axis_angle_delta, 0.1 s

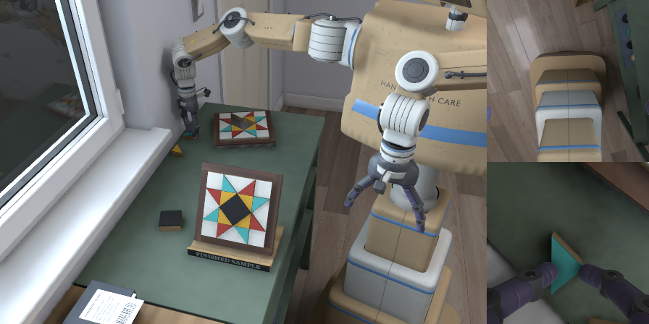R 25 -761 853, 0 0 -100, 42 91 0, 17, tips 0 -17 145, 0 17 146. L 347 -10 1073, 0 0 -100, 0 -100 0, 126, tips 0 75 146, 0 -74 147. Base. Camera 1073 118 1730, -67 -43 -60, -52 85 -3

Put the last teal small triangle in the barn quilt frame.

right position: 0.0 0.0 -0.1; gripper: 0.0; thumb: 0.0 0.6 -0.2; index: 0.0 -1.0 -0.4
left position: 0.0 0.0 0.0
base: 0.0 0.0 0.0
